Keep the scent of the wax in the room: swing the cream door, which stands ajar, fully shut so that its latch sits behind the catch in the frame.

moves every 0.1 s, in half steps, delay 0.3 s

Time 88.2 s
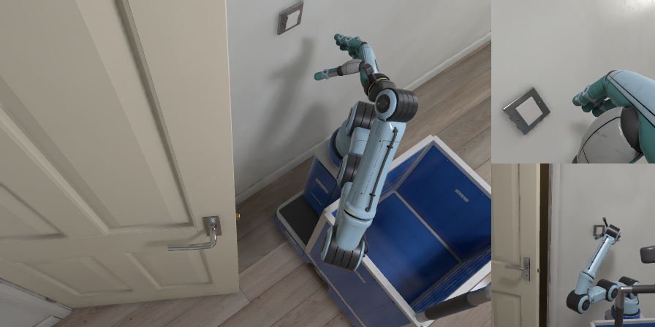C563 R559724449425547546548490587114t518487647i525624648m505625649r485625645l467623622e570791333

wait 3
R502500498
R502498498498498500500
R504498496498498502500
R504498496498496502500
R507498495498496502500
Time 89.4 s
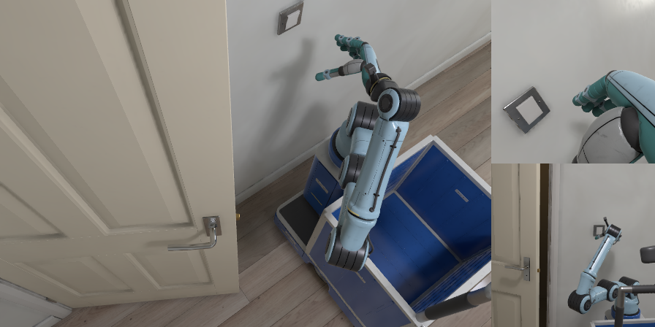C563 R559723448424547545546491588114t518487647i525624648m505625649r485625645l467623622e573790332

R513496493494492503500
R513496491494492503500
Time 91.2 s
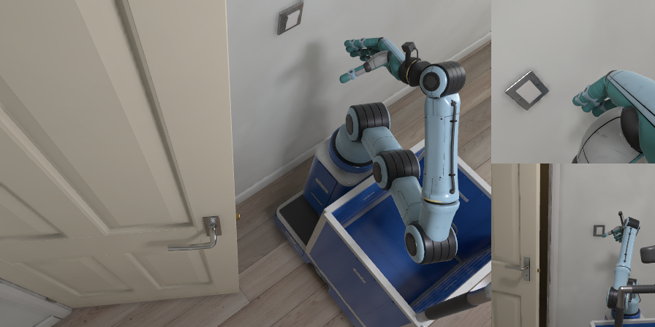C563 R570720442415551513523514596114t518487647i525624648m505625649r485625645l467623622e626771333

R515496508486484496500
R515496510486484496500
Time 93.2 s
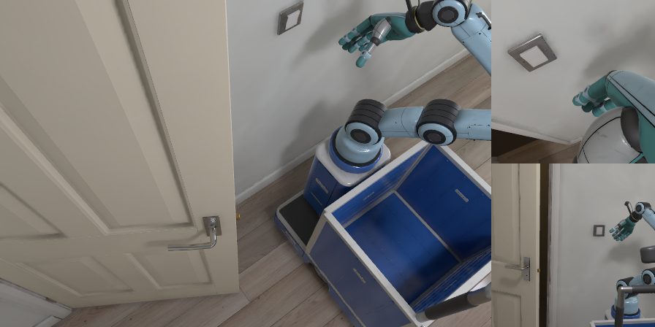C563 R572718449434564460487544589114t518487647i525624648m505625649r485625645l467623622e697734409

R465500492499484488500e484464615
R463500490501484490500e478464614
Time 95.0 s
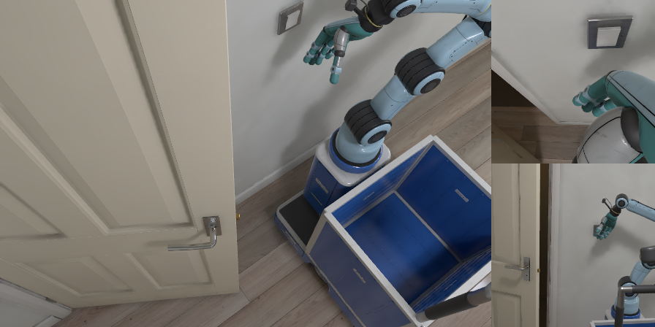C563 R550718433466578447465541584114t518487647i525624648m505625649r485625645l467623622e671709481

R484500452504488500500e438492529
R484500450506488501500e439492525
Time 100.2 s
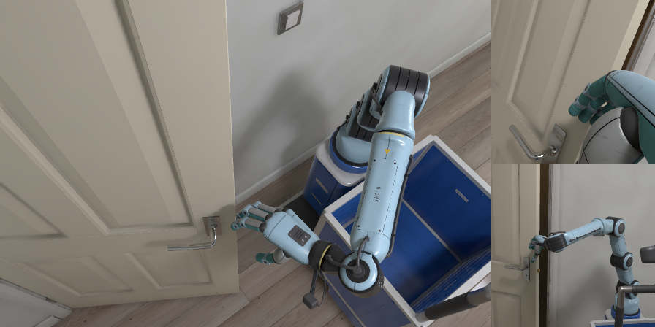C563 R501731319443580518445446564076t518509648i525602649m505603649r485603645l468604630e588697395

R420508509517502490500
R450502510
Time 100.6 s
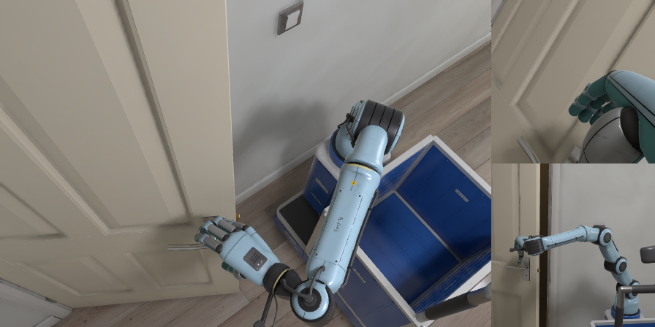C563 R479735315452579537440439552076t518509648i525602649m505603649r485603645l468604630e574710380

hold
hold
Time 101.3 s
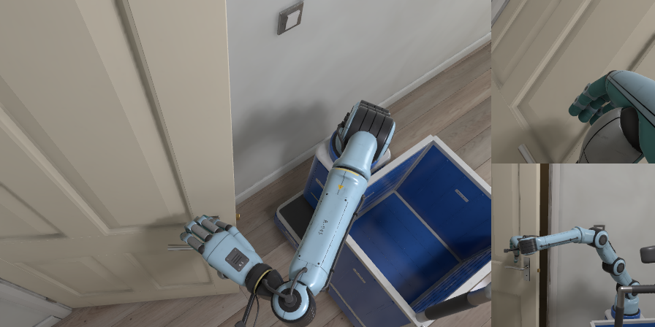C563 R474735317453579539440438551076t518509648i525602649m505603649r485603645l468604630e571712379

R431600524507524507500t500510500i500494501m500498500r500494500l500492500
R442604529507522507500t500502500i500497500m500497500r500498500l500499500
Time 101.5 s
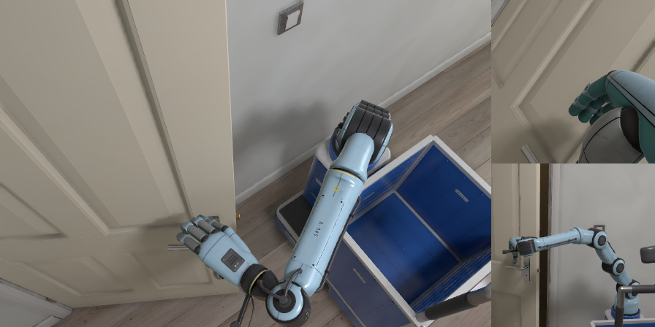C563 R470739317453578541441438551075t518509648i525602649m505602649r485603645l467608630e568714377

R456602531505518505500t500502500i500495500m500494500r500496500l500498500
R473594537t500503500i500495500r500495500l500496500
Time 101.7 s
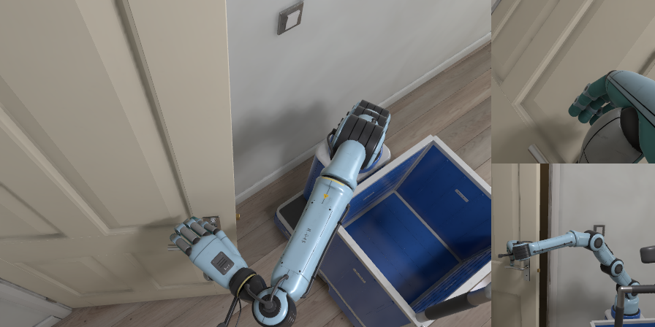C563 R465746319454577544445436554072t518511648i525601649m505601649r485601645l468604630e563719374

R487586543t500506500i500494500m500494500r500493500l500494500
R494578550t500508500i500495500m500495500l500493500
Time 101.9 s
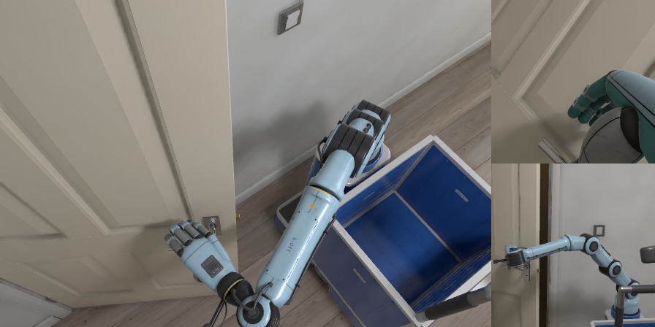C563 R460754321456575549449434556066t518515648i525597649m505599649r485599645l467603630e559723372

R497572558500500498500t500504500i500495500m500495500r500495500
R500566564501498490500t500503500i500495500m500495500r500495500l498496500
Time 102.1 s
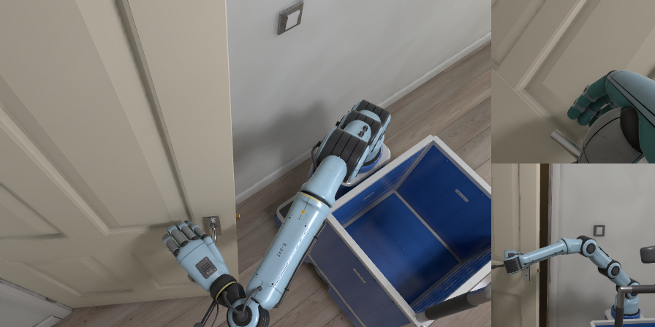C563 R458761324457575551452433557061t518516648i525594649m505596649r485595645l468598630e558724372

R506560569502498480500t499504500i500495500m500495500r500495500l498496500
R511554574504498468500i500499500m500495500r500496500l498496500
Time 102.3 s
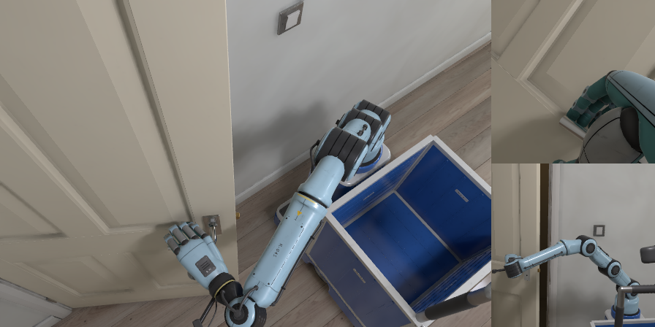C563 R457767328457574551452433557053t518521648i525591649m505592649r485592645l469594630e558722374

R515554580507498459500t500503499i500497499m500499499r500496500l498496500
R517548595510498451500t501513497i500491498m500498499
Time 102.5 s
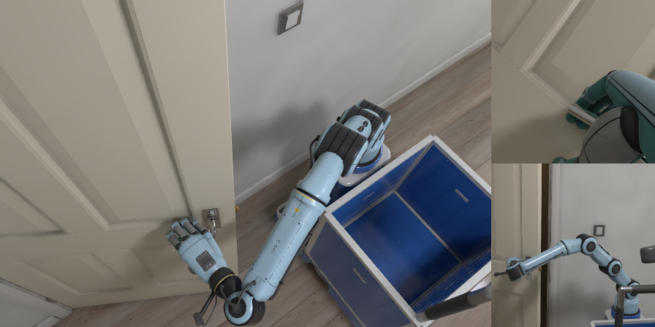C563 R457772333458575552451434556050t518522648i525590649m505589649r485588645l469591630e558720377

R516544607514498449500t502523494i500484497m500496498
R514538620516498452500t502526492i500483497m500494498
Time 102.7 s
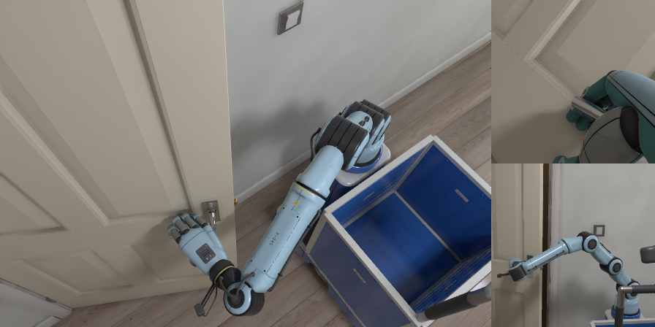C563 R458776339464577552445437555046t518525648i525591649m505586649r486585645l468588630e558717380

R511536630517498456500t501517495i500485498m500493499
R506530636519496460500t498481505i500504502m500503502r499504500l500502500
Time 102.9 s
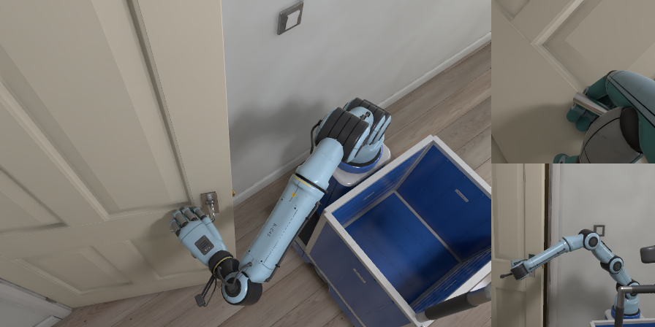C563 R460780346474580554437443553037t518532646i525588648m505585648r486582644l467586630e558714385

R504528639523496462500i500507503r499505500
R497524641524494467500i500507502r498505501
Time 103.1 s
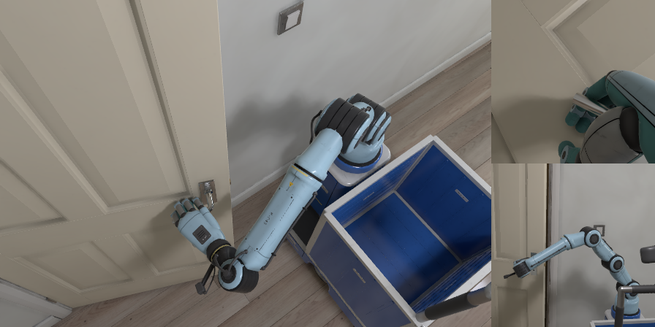C563 R461782355484580558430449550013t520549641i525580647m505581647r486582644l467586630e558711390

R492522640524494471500i500500501
R484518635523494479500r499502501
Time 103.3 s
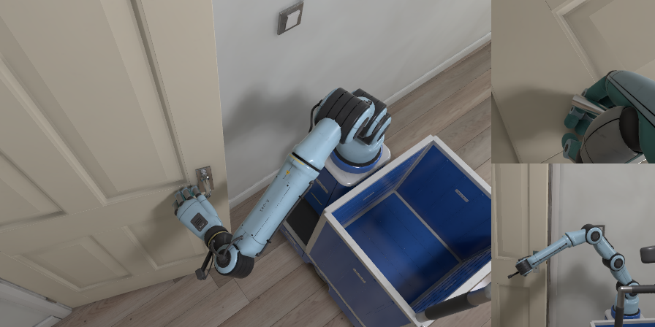C563 R462784366492578562425454547025t518540645i525584649m505582648r486583644l467587630e558708395

R479516628520494484500i499494500
R472512618517494490500i499492500r500501500
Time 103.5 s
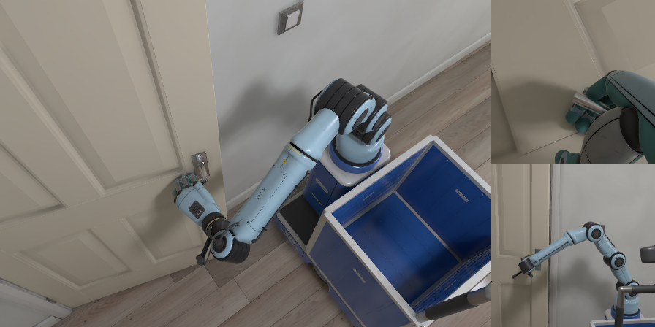C563 R461785374496576565421458545040t518529647i525590650m505585649r485586644l467588630e558707397

R471512607515494496500i499490499r500500499
R471512593512494499500i499488499r500499499
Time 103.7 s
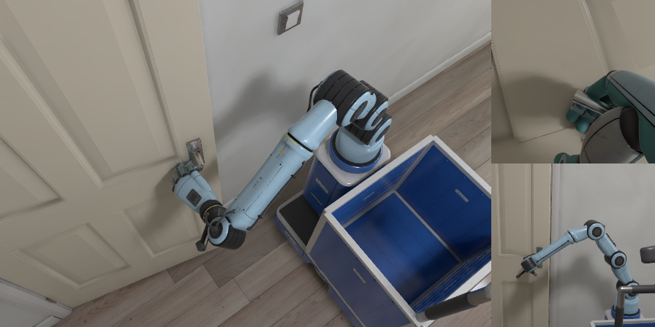C563 R460786387501571571417461540044t517527648i525592650m505585649r484587645l467588630e557704403

R474512582510494501500i500487499
R478512570508494503500i500487499r501499500
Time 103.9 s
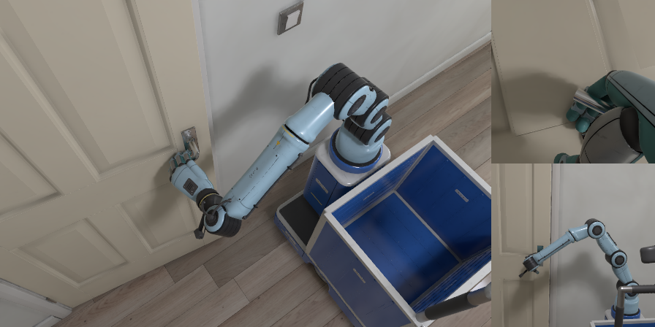C563 R457786395501568574416461537044t517527648i525593650m505585649r485587645l467588630e557703407

R481514562508496503500i500486499
R484514554508496503500i499487499
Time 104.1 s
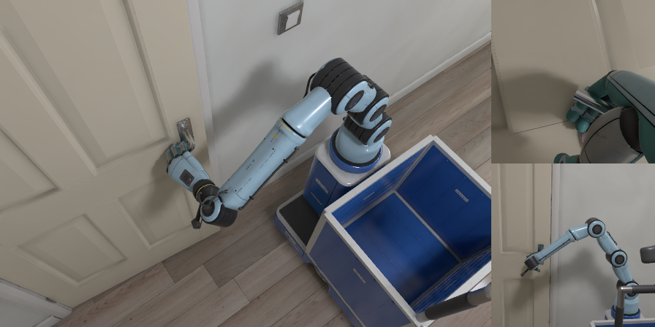C563 R454786402500566575415460535043t517527648i525591650m505585649r484586644l467588630e556703409

R488514547i499487498m499501500
R491514543506496503500
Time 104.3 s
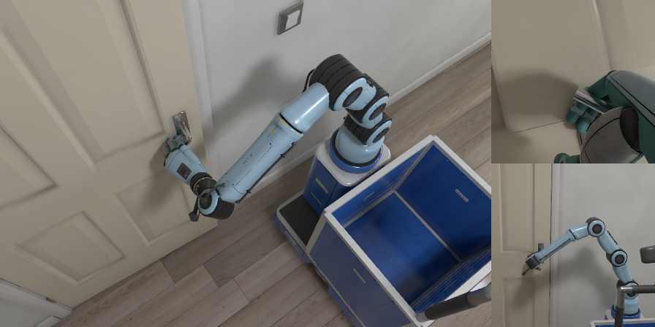C563 R452786406499565576415460534042t517527648i525589650m505584649r485586644l467588630e556702410

R491514539i499488499
R492514537506496503500
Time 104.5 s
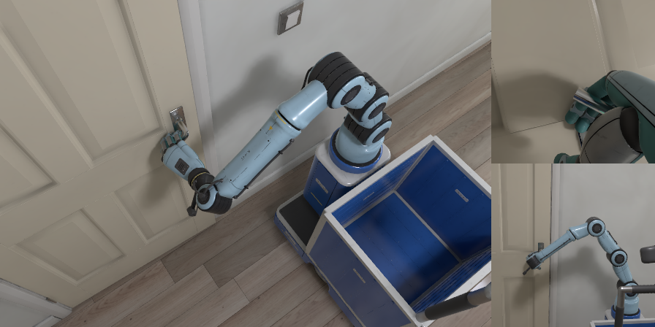C563 R449785411498564577415458533040t517527648i525586650m505583649r485586644l467588630e555702412

R494514536m500503501
R498514530
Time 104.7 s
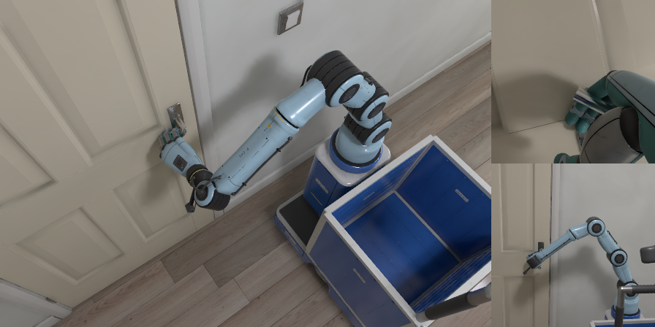C563 R448785413497563578415457532039t517527648i525584649m505583648r485586644l467588630e554702413

Rm499505501
Rm499507502
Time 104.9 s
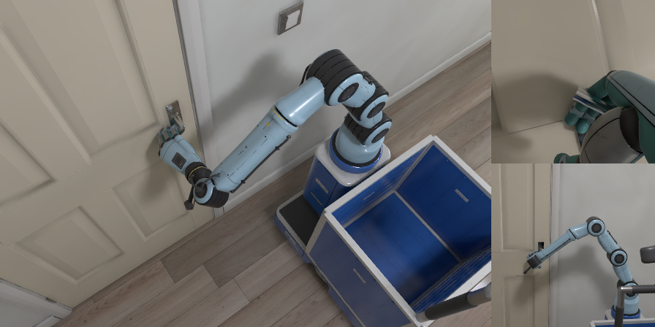C563 R447785415496562578415456531038t517527648i525584650m505582648r485586644l467588630e554702414

Ri499492498
Rm499509503
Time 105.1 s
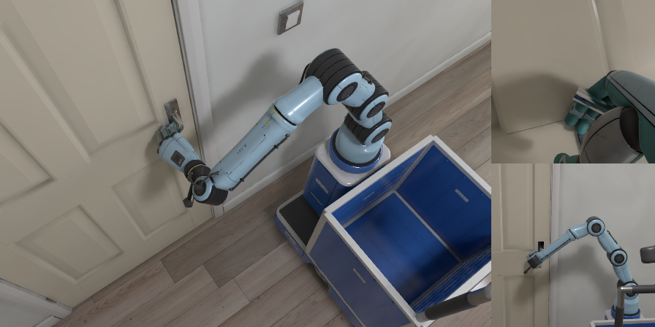C563 R446785416496562579415456530037t517527648i525583649m505580648r485585644l467588630e554702414

R506514515i499493499m499510503r499501501
R504514515500500500500i500495499m499511503
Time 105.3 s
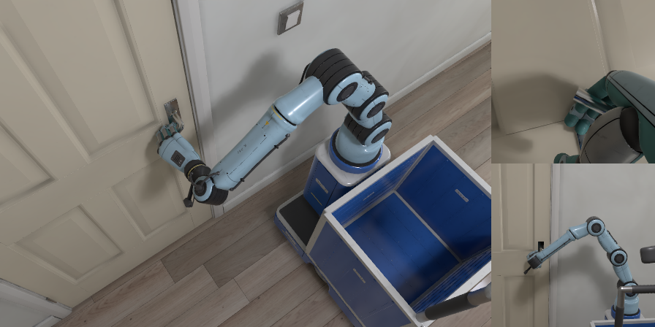C563 R446785416495561579415456530037t517527648i525583649m505580648r486585644l467588630e554702414

R499510510493500507500i500495500m499511503
R491506505486500516500i500495500m498512503
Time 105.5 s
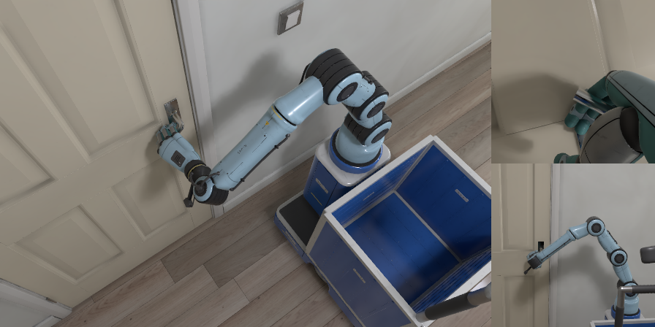C563 R446785416495561579415455529036t517527648i524581649m505580648r485585645l467588630e554702414

R482498498479500528500i500496500m498513503
R475490491474500535500m499514503r500501500
